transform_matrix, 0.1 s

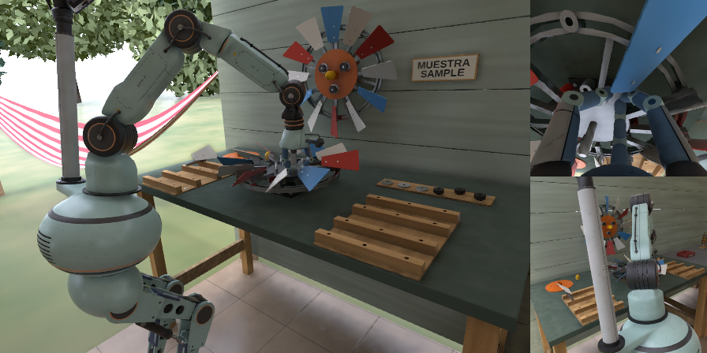R 350 -395 76, 7 5 -100, -87 49 -3, 4, tips 0 -16 145, 5 5 146, -5 6 143. Base. Camera -437 -1000 390, 69 65 -31, 67 -74 -6
matrix: -0.490 -0.869 0.066 0.350 -0.869 0.493 0.046 -0.395 -0.073 -0.034 -0.997 0.076; gripper: 0.004; thumb: 0.000 -0.016 0.145; index: 0.005 0.005 0.146; middle: -0.005 0.006 0.143
base: 0.000 0.000 0.000

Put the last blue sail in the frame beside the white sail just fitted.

matrix: -0.490 -0.869 0.066 0.349 -0.869 0.494 0.045 -0.394 -0.072 -0.035 -0.997 0.077; gripper: 0.033; thumb: 0.000 0.013 0.126; index: -0.029 -0.017 0.110; middle: 0.024 -0.014 0.115
